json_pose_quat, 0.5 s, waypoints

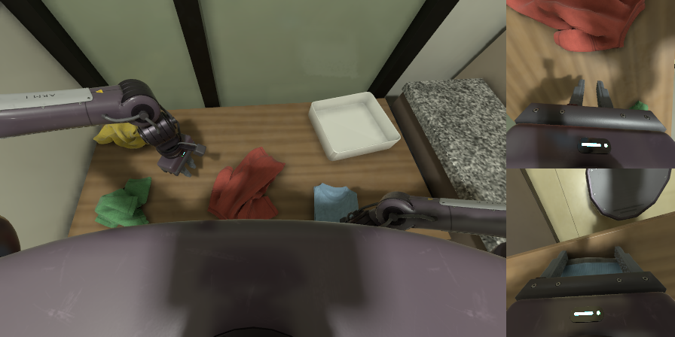R 201 -274 19, 0 0 -100, 11 99 0, 90. L 399 205 131, -3 -8 -100, -94 34 0, 22. Base. Head 0 64. Camera 116 0 723, 44 0 -90, 0 -100 0
{"right": {"position": [0.201, -0.274, 0.019], "rotation": [0.001, 0.055, 0.999, -0.002], "gripper": 0.090}, "left": {"position": [0.399, 0.205, 0.131], "rotation": [0.035, 0.574, -0.818, 0.025], "gripper": 0.022}, "base": [0.000, 0.000, 0.000], "head": [0.002, 1.118]}

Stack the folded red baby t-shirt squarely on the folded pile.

{"right": {"position": [0.257, -0.281, 0.018], "rotation": [0.000, 0.059, 0.998, -0.001]}}
